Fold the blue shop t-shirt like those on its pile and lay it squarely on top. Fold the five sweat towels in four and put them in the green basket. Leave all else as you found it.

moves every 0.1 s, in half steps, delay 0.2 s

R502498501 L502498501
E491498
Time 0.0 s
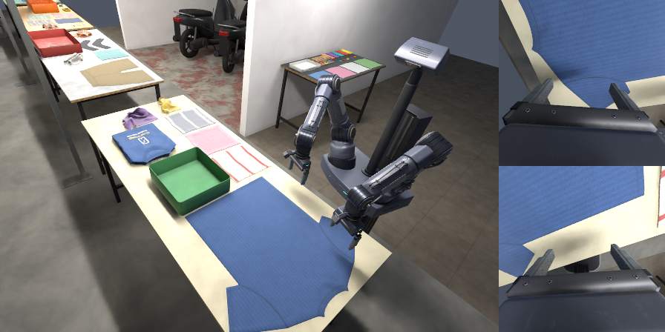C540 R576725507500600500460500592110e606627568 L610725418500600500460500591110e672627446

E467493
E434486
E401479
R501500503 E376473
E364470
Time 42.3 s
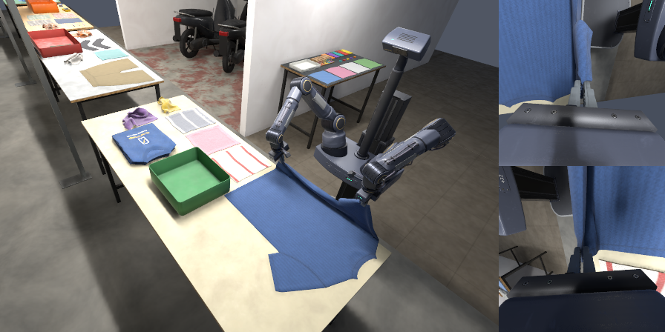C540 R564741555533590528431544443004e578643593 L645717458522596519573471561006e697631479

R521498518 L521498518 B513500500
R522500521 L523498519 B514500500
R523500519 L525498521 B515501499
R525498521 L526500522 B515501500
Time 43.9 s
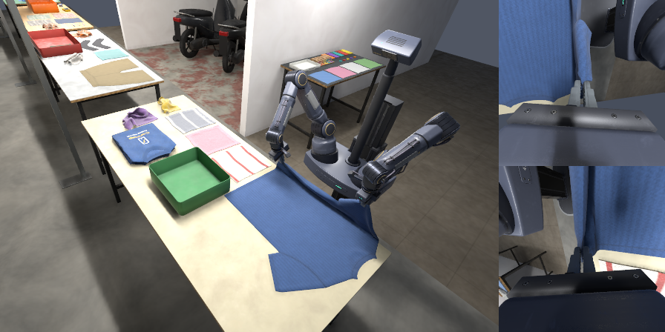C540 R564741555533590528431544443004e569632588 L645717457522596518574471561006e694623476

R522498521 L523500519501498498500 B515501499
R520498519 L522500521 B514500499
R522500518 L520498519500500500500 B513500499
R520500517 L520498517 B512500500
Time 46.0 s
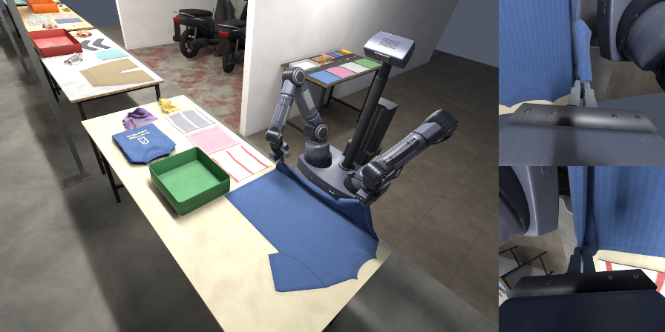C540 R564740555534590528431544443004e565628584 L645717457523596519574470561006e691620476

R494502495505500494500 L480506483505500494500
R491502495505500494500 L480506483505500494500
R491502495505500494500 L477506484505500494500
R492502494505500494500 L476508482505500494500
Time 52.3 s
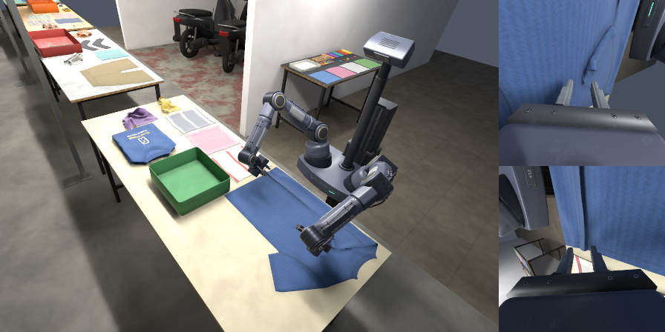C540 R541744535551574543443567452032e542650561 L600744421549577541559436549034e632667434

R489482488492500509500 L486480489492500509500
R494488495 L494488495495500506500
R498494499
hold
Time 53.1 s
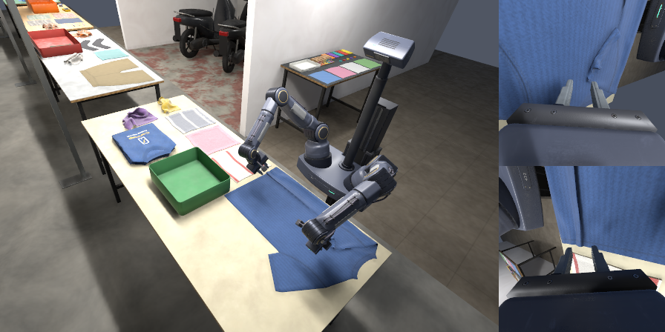C540 R538740532546581538438559448036e545646563 L596740418543583536563444554034e633662436

L530500533484482507503
L532498534484480507500
L535500536481478507503
L536502538480476509500
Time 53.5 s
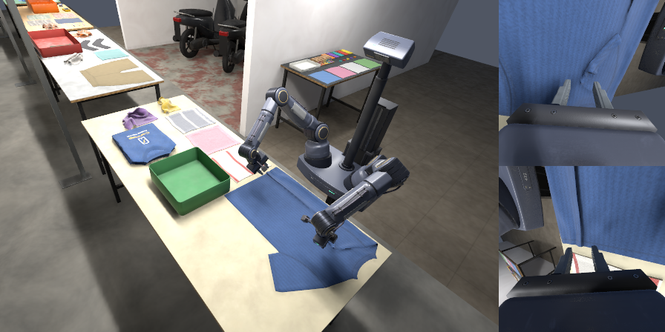C540 R538740532546581538438559448036e545646563 L602740425535588531558454567043e641652438

R502498501499500502500 L535502539481476507504
L537504541480476509500
L538506539480474509500
L535510536481472510500
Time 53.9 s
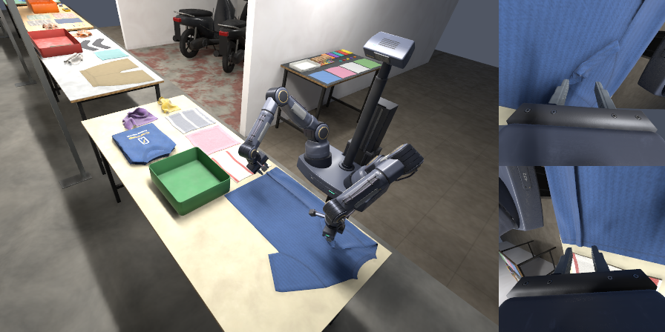C540 R538740532545581537438559448036e545645564 L609741433525594523547468582050e651640444

L532514537484472510505
L530516535485470511500
L527516533485470511503
L524518528485470511500
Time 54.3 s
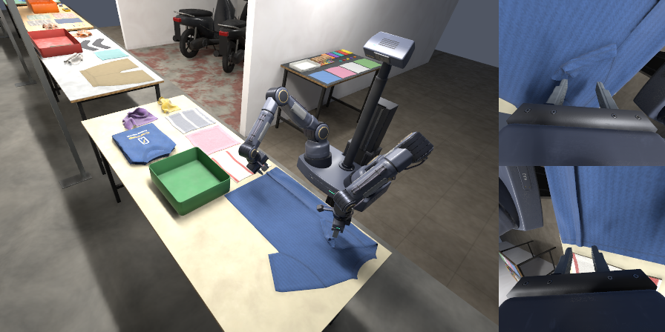C540 R538740532545581537438559448036e545645564 L616744441514598513531483594055e660632451

L522520523485470511500
L517520520485470511500
L514518517487474510500
L511516512493484505500
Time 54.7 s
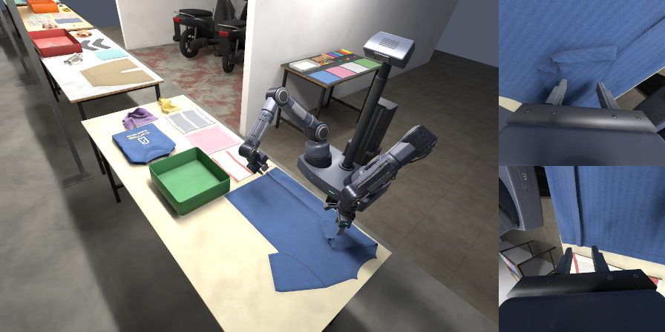C540 R538740532545581537438559448036e545645564 L621748446504600504510495599058e664627456

L508516509499494502503
L506514505
L505512504
L502510501
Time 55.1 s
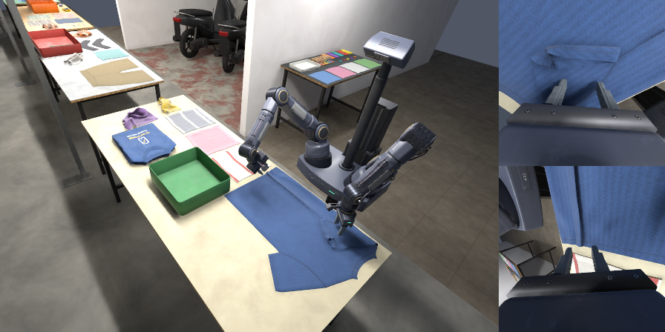C540 R538740532545581537438559448036e545645564 L623752448500600500500500600058e663626458

L500510500
L500510500
L500508497
L500506497
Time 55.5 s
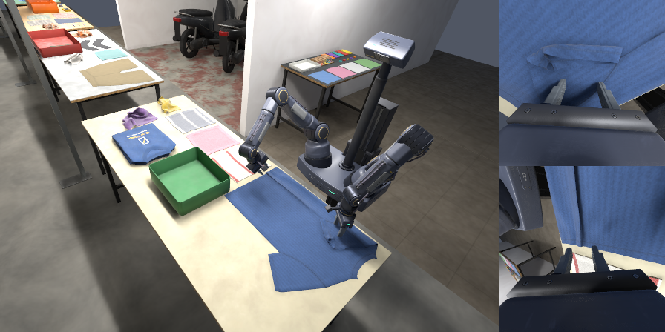C540 R538740532545581537438559448036e545645564 L623754449500600500500500600061e661627457

L498504499
L494502498
L488500495
L484500494
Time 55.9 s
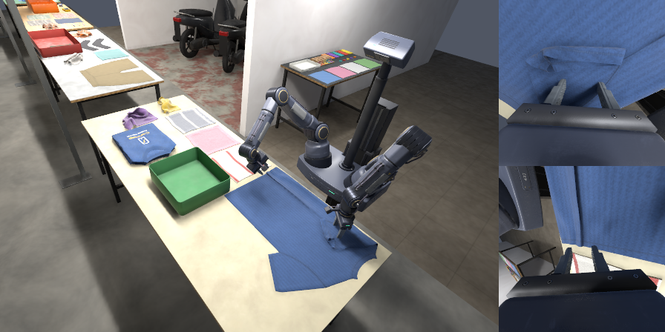C540 R538740532545581537438559448036e545645564 L622756448500600500500500600061e659628456

L479500493
L477498494499500502497
L475498492
L474498491
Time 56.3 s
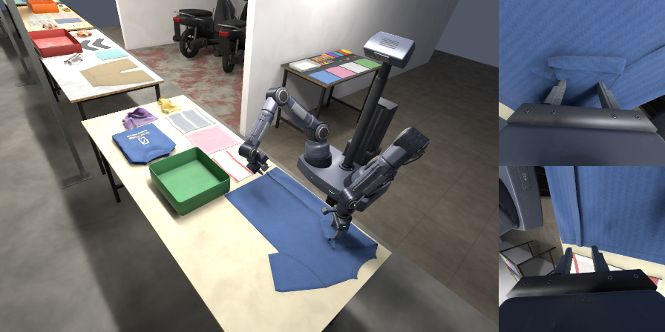C540 R538740532545581537438559448036e545645564 L618756446500600500500500600061e657629455

L472500490
L469500490
L469500490
L468498489
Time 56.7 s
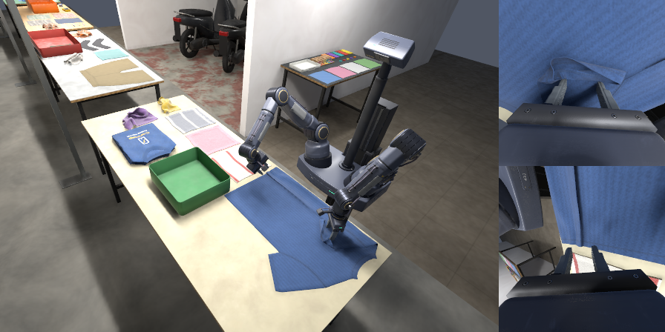C540 R538740532545581537438559448036e545645564 L613756445500600500500500600058e654631454

L468498489
L469498490500500500503
L469500490
L471500489
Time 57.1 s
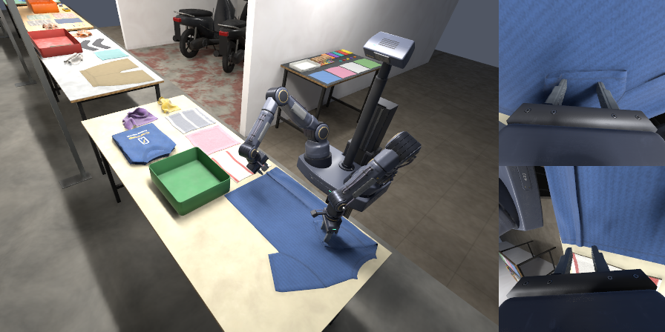C540 R538740532545581537438559448036e545645564 L605756442500600500500500600058e650633453

L472500490500500500497
L474498491
L475498492
L478498492
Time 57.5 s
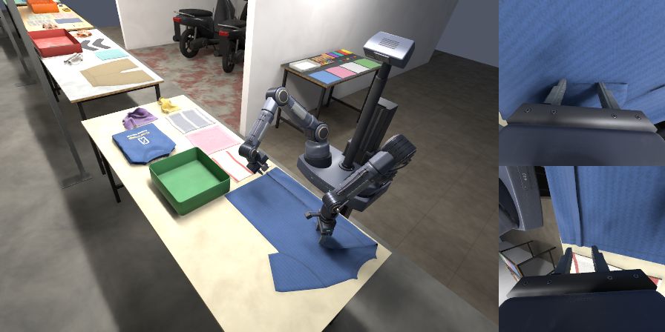C540 R538740532545581537438559448036e545645564 L599756439500600500500500600061e646636451

L479498493
L481500495
L484498494
L486490491499504502500
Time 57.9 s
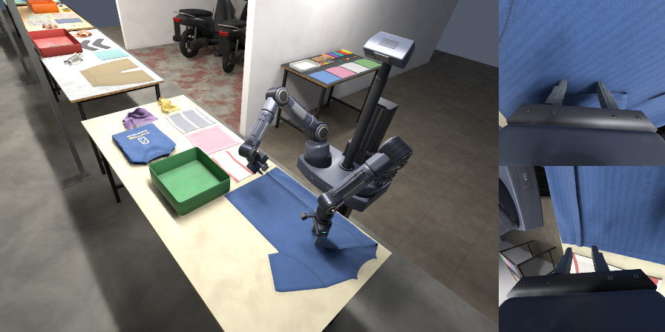C540 R538740532545581537438559448036e545645564 L593756438500600500500500600058e643638451

L489480488500508500496
L486472483500512500500
L481466482500516500493
L480462481500518500500
